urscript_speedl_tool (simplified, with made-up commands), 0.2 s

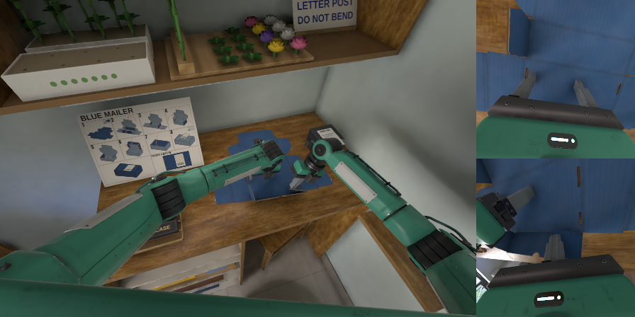R 218 692 459, -36 93 -6, 92 36 18, 0. L 100 728 530, -5 97 26, 98 0 19, 80. Base. Camera 744, 0 76 65, 100 0 0

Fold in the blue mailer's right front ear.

right: speedl(in_tool([0.002, 0.004, -0.001, 0.04, 0.01, 0.00]), a=5)
right: rq_move(254)
left: speedl(in_tool([0.000, 0.000, 0.000, 0.00, 0.00, 0.00]), a=5)
left: rq_move(69)
set_base([0.000, 0.000, 0.00])
